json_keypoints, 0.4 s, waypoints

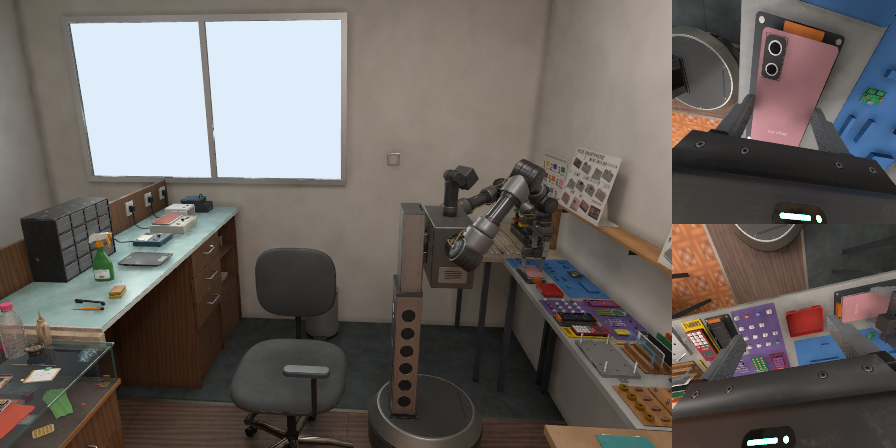R 457 11 1080, 0 0 -100, 0 100 0, 110. L 533 245 890, 1 0 -100, 100 -2 1, 75. Base. Camera -334 -1875 1754, -6 96 -29, 100 6 0
{"right": {"points": [457.5, 11.0, 1199.7, 457.4, -54.1, 1079.7, 457.4, 75.9, 1079.7]}, "left": {"points": [531.9, 245.3, 1009.6, 580.2, 244.5, 889.9, 485.1, 246.2, 889.3]}, "base": [0.0, 0.0, 0.000]}

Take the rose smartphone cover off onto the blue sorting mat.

{"right": {"points": [457.1, 11.2, 1199.8, 457.1, -53.8, 1079.9, 457.1, 76.2, 1079.8]}, "left": {"points": [532.3, 246.4, 1019.3, 575.8, 245.7, 899.6, 490.6, 247.2, 899.0]}, "base": [0.0, 0.0, 0.001]}
